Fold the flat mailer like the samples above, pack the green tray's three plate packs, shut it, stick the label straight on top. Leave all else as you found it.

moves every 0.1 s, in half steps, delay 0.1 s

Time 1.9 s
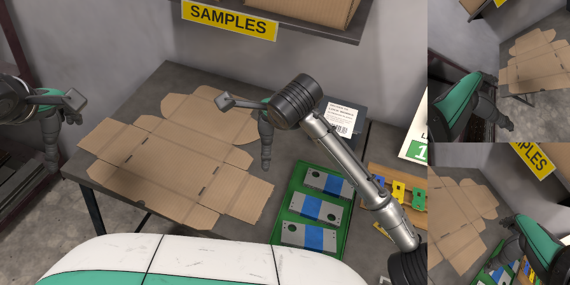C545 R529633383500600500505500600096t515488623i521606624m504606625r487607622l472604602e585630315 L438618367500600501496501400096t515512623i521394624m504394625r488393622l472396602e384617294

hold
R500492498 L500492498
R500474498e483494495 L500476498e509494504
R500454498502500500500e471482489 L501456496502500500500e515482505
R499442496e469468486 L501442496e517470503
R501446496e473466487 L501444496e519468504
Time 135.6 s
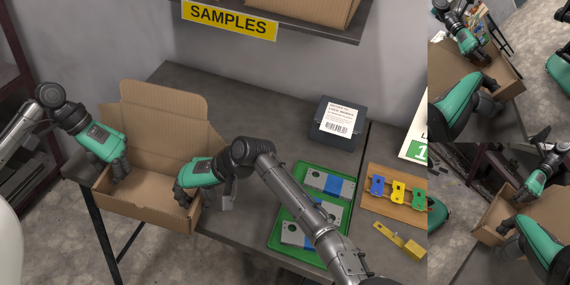C545 R495667369501600503404500529019t514528624i523561624m507562624r490543553l478542551e551609288 L447664385501600503404500529005t514464623i522444624m506444624r490456555l478458551e381647333

R504506507498500500500 L504504507498500500500
hold
hold
Lt501487496
hold
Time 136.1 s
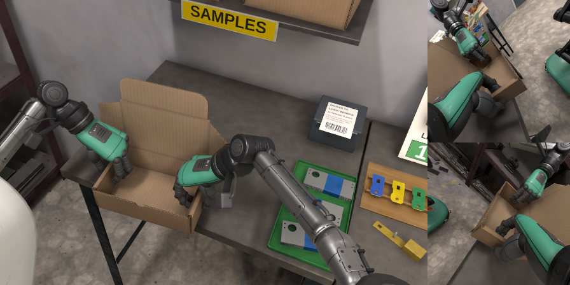C545 R495667369502600503405501530018t514528624i523561624m507561624r490544555l478542551e551609288 L447664386500600503404499529006t515465623i522444624m506444624r490456555l478458551e381647333

Rt503527491i499492497
R500506500498502498500t501513497i499496499m499495498
R498506500500504492500t501500500i500501500m500501500r500500501 Li500503499
R496504501501504485500t500499500r500500501
R496504499500504482500t500499499i500502500m500502500r500500499
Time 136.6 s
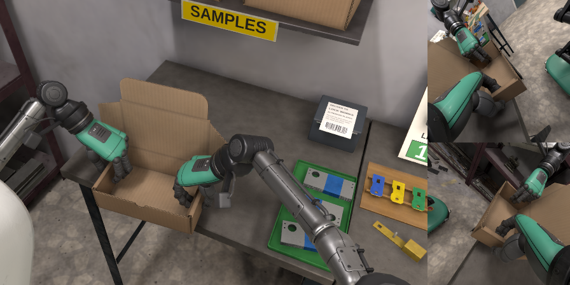C545 R495667369504600503405503531020t514526624i523561624m506561624r490544555l478542551e551608288 L447663386500600502404499529005t515464623i523444624m506444624r490456555l478458551e381647333

R496502499500502482500t500499499i500502500m500502500r500500499
R496500499500502482500i500502500m500502500
R496498499500502482500t501500500e494476511
R496500499502504481500
R498498500502502487500t502505500i500501501r500497511l501497509
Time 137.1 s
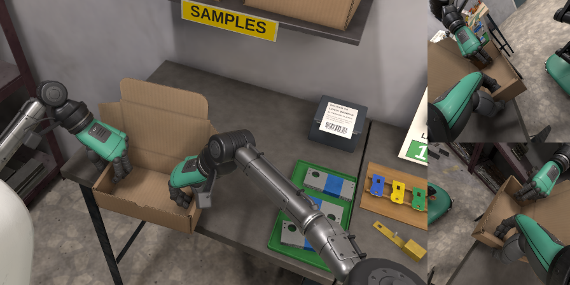C545 R494667369520598503407518533026t514523624i523564624m507564624r490543555l478542551e550604291 L447663386500600502404499529005t515464623i523444624m506444624r490456555l478458551e381647333

R500500500501500494500t502512498i500497500m499496499r500497508l501498507
Rt502518496i499494499m499493498r500499504l501499503
Rt501515496r500500497l501501498
Rt501511498i500496499m500495499 Lt500487496
Rt501508498i500498499m500496499r500500497l500500498
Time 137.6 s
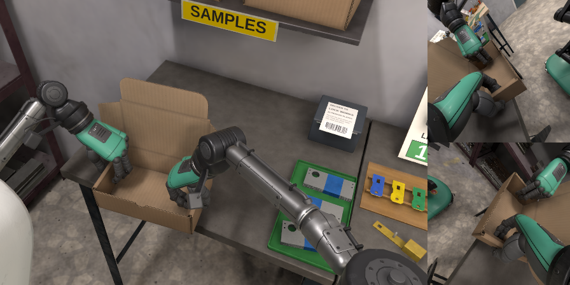C545 R495667369526596504409523534023t514526624i523564625m506564624r490541561l479540556e549602292 L447663386500600502404499529005t515464623i523444624m506444624r490456555l478458551e381647333

R498502500t500504500i500499500m500498500l500500498
R500502500t501517496i499493498m500492497r499501499l500501499
R502500500t503532488i498485495m499485493
R504500499500500500500t506544478i497480491m499479489r499501499l500501499
R504500499m499479489
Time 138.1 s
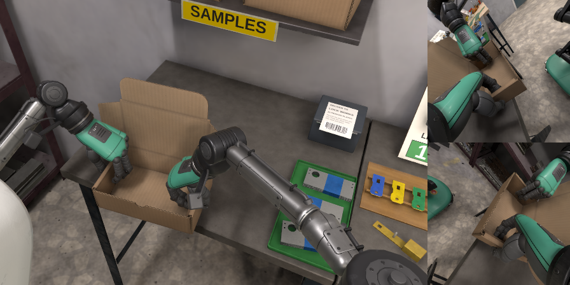C545 R495667369526596504409523534019t514528624i523561624m506563624r490541558l479541553e549602292 L447663386500600502404499529005t514464624i523444624m506444624r490456555l478458551e381647333

R502500500500500502500t506542479i498482493m499480491r500501498l500501498
R498498500m498488495r500501499 Lt501485495m500502499
R500496500t504537480i500490496
R500498500500500502500i499489495
R500498500m500487493
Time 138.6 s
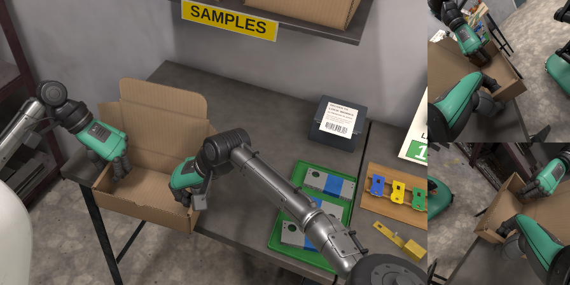C545 R496666368525597505409522534004t514535622i522553622m504555622r490543556l478542551e550602291 L447663386500600502404499529006t514465624i523444624m506444624r490456555l478458551e381646333

Rm501486493
hold
hold
R502502502497502507500t505534482i500490496m503487493r500500499
R504506501497500513500t503527488i501494498m504490495l500500499
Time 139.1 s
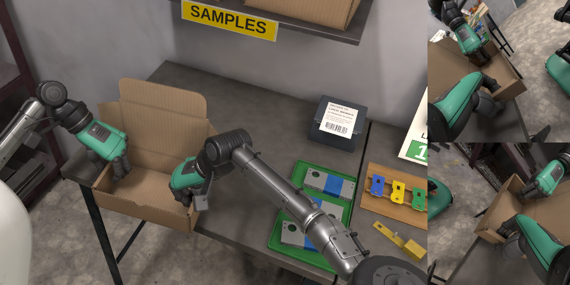C545 R496666368524597505408521534004t513535622i521553622m501555623r490543556l478542551e551602290 L447663386500600502404499529005t514465624i523444624m506444624r490456555l478458551e381646333

R504508501495500517500t501522491i501496499m504493496
R504510499495500517500t499518493i500498499m502495497
R506512499496500519500t499516494i500499500m500498499
R508516500496500519500t499515494i500501500m500500501
R510520500494502522500t500515495i500502501m500501501 Lt501486495
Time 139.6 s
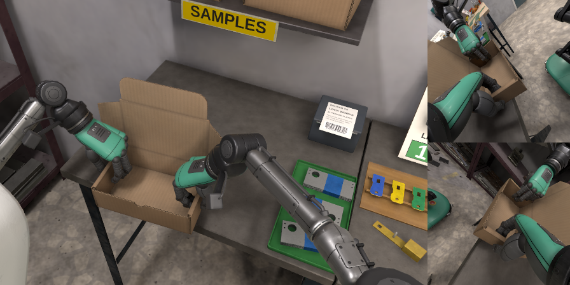C545 R495666368510599503406508532006t513532623i522553623m506554622r490544555l478542550e551606288 L447663386500600502404500529005t514464624i523444624m506444624r490456555l478458551e381646333

R512522500494502522500t500515496i500501500m500501501
R512524500493502516500t504515496m500500499 L502506502
hold
Rt504515495
Rt504515496m500501501
Ri500501501m500501501
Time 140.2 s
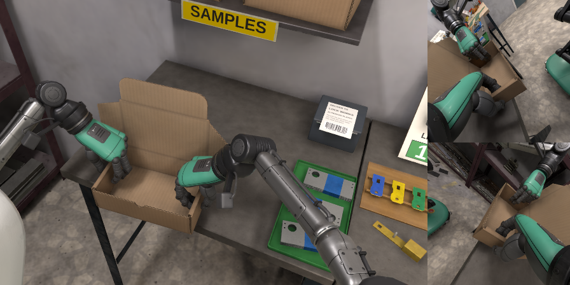C545 R495666368501600501405501531010t512529624i522555623m506554622r490544555l478542550e551608288 L447663386500600503404500529005t514464624i523444624m506444624r490456555l478458551e381646333

R503502504500500500500 L503502504500500500500
hold
Rt503516496i500497500m500497500
Rt502516496i500497499
L502502500
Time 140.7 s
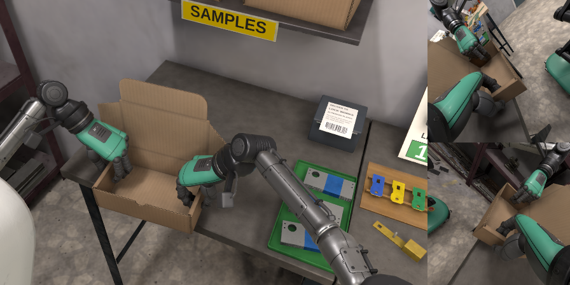C545 R496666369503600502405502530007t514532624i523554624m506554623r490544555l478542550e551608288 L447663386500600503404499529005t514464624i523444624m506444624r490456555l478458551e381647333

Rm500498499
R502512498497502505500
R503522495493504507500
R505524495493504507500
hold
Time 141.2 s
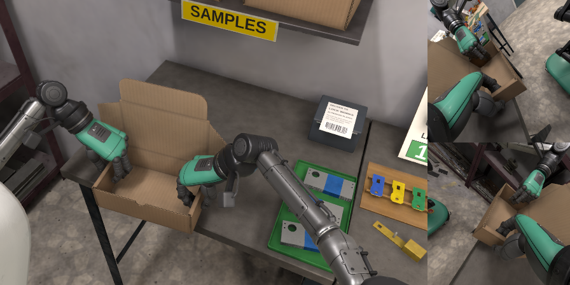C545 R495666369501600501405500531007t514531624i523553623m506553623r490544555l478542550e551608287 L447663386500600503404499529005t514464624i523444624m506444624r490456555l478458551e381646333

Rt503516495
hold
hold
R511516504495506505500 L511502516498504500500
R519508513495512505500 L520502531498508500500
R526506519495514505500 L529502543500512500500
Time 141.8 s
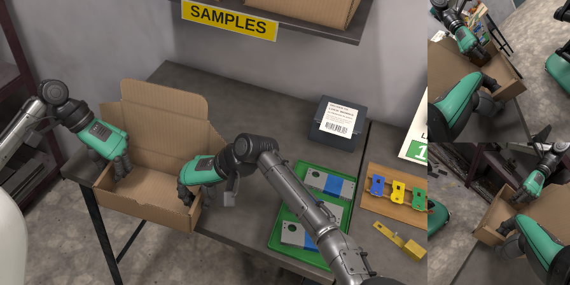C545 R496666369500600501405500532007t514531624i523553623m506553623r490544555l478542550e551609287 L448663388500600503405499530005t514464624i523444624m506444624r490456555l478458551e382646334

R529508523496514503500 L533502544500512500500
R527508523496514503500 L534502546500512500500
R525510522498514502500t501514496 L531502543500510500500
R517510515498510502500t500515496i500497500m500496499 L522502528500508500500
R512510508498506502500
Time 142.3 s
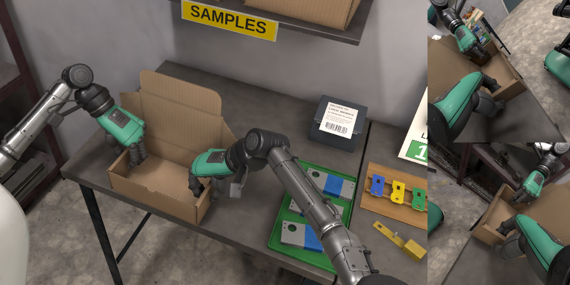C545 R501665374499600500409499542006t515533624i523554623m506553623r490544555l478542550e551609288 L455663398500600503408499540006t514464624i523444624m506444624r490456555l478458551e392639343

Rt500515495
Ri499497499
hold
B502500500
Rt499515495 B509500500
B519500500
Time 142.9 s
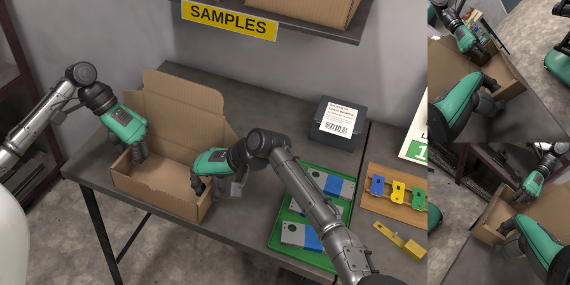C545 R501665374499600500410499543005t515533624i523553624m506553623r490544555l478542550e551609288 L455663399500600503409499541006t514464624i523444624m506444624r490456555l478458551e393637344

Lm499504498 B525500500
B525500500
B519500500
B510500500
Ri500498499
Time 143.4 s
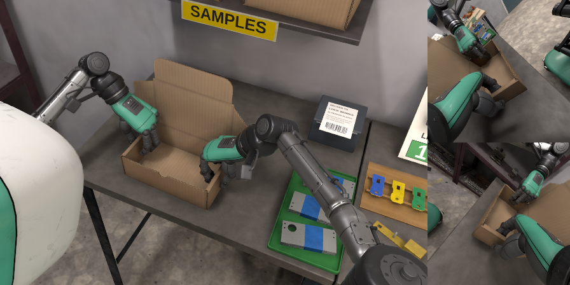C545 R506665384499600500410499543005t515532624i523553624m506553623r490543555l478542550e555609298 L460663409500600503409499541005t514464624i523444624m506444624r490456555l478458551e397638353

Rt498515495
hold
R502510498
hold
hold
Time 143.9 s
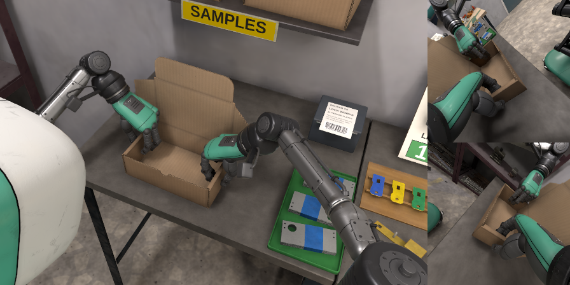C545 R506665385499600500410499543005t515532624i523553623m506553623r490544555l478542550e555609298 L460663409500600503409499541005t514464623i523444624m506444624r490456555l478458551e398638354

R500498500500500500500t499508498i500499500m500498499 Lt501483494i499505499m500505498r500501501
R500496500t500501500i500499500m500499500 L500504500t503474488i498509496m500510495
R500496502t500499500i500501500m500501500 L500506500t503473488i498510496
R500496502t500499500i500502500m500502500 L500510500t503471487i498512495m499512494
R502494500t500498500i500503500m500503500r500501500 L500512500
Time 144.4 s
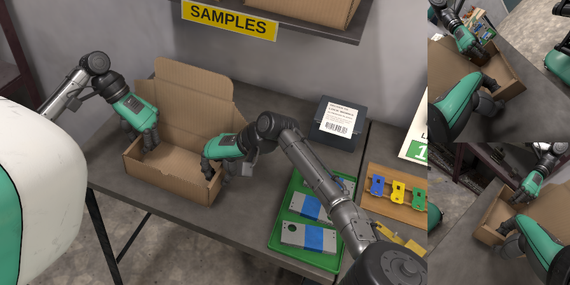C545 R506665385499600500410499543007t515531625i523553624m506553624r490543555l478542550e555608298 L460663409500600503409499541004t514463623i522444624m506444624r490457555l478458551e397638354

R502494500t500498500i500503500m500503500 Lr500500501
Rt500493500i500510501m500511501r500498502l500499501 L500514500
R500500502t500489499i501516501m500517501r500497504l501498505
Rt500485499i501520501m500520501r500497507l501498504
Rt500483500i500521501m500520501l501499506
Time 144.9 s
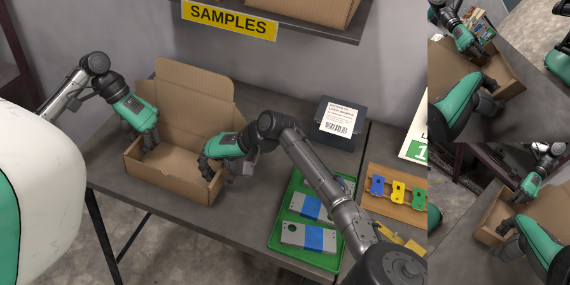C545 R507664385499600500410499543030t515522624i524567625m507568625r490541558l478540553e555608298 L460663409500600503409499541004t514463623i522444624m505444624r490457555l478458551e397638354

Rt500486500i500516500m500515500
Rt500492500i500510500r500500502l501499504
Rm500504500r500500502
R500500500r500500502l500500502
Rr500500502l500500501
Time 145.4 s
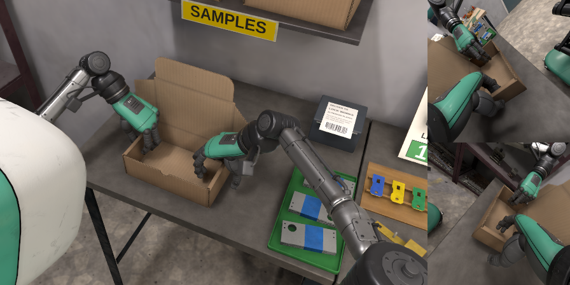C545 R507664385499600500410499543064t515507624i524586625m507586625r490540564l479539559e555608298 L460663409500600503409499541004t514463623i522444624m505444624r490457555l478458551e398638354

hold
R500500502r500500501
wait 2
R498456492500508500500
R501416484500516498500
R514408477500526498500
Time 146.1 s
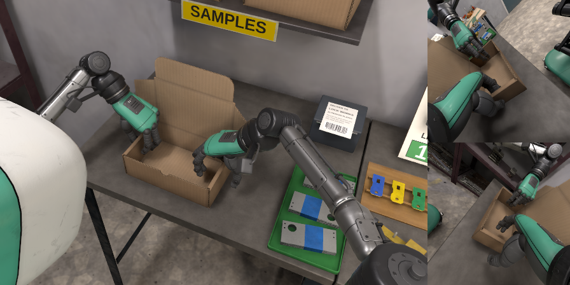C545 R506658383499600500411499546065t515506624i524586625m507586625r490540566l479539560e556607297 L460663409500600503409499541004t514463623i522444624m505444624r490456555l478458551e397638354

R529438472500532500500e538462454 Lt502472487
R545468470500536500500
R556486472500538500500
R558500472498540500500
R558500474498540500500
